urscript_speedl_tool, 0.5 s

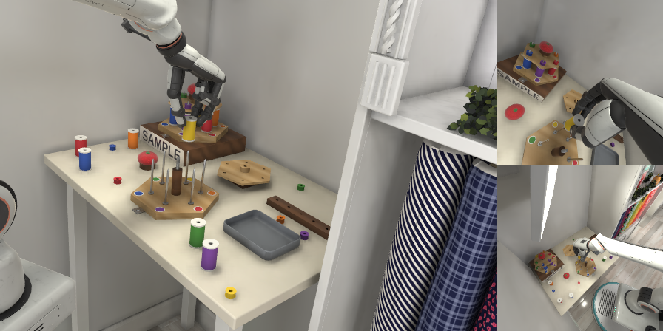R -94 391 1119, 1 100 0, 73 -1 69, 22, tips 21 42 176, 34 84 178, 9 86 178, -14 61 79, -31 59 72. Camera 587, 5 41 91, 99 -12 0

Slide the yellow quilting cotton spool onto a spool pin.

speedl(in_tool([0.001, 0.004, 0.079, -0.02, -0.03, 0.00]), a=5)
rq_move(242)
set_thumb([0.000, 0.000, 0.000])
set_index([0.000, 0.000, 0.000])
set_middle([0.000, 0.000, 0.000])
set_ring([0.000, 0.000, 0.000])
set_little([0.000, 0.000, 0.000])
